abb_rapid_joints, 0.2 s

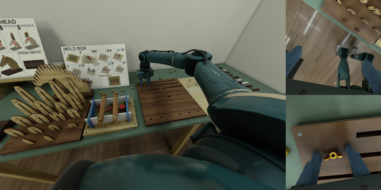R joints 88 41 -100 58 94 -80 30, 584 -357 12, 0 -1 -100, -23 -97 1, 46. L joints -25 135 36 91 130 -92 25, 437 325 298, 0 0 -100, 0 -100 0, 110. Torso joints 378. Base. Head -31 43. Camera 99 -43 441, 62 -38 -68, -52 -85 0
T_ROB_R: MoveAbsJ [88.2,41.3,-100.0,57.9,94.2,-80.3,29.7], vmax, fine, tool0;
T_ROB_R: g_MoveTo 45.7;
T_ROB_L: MoveAbsJ [-24.7,135.3,36.1,90.6,130.3,-91.7,25.3], vmax, fine, tool0;
T_ROB_L: g_MoveTo 110.0;
Set_torso [377.5];
Set_base [0.0,0.0,0.0];
Set_head [-31.5,43.0];

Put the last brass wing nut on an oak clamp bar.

T_ROB_R: MoveAbsJ [88.0,41.4,-100.1,58.3,94.1,-80.0,29.9], vmax, fine, tool0;
T_ROB_R: g_MoveTo 5.7;
T_ROB_L: MoveAbsJ [-24.8,135.4,36.1,90.5,130.3,-91.8,25.3], vmax, fine, tool0;
Set_head [-31.4,43.0];
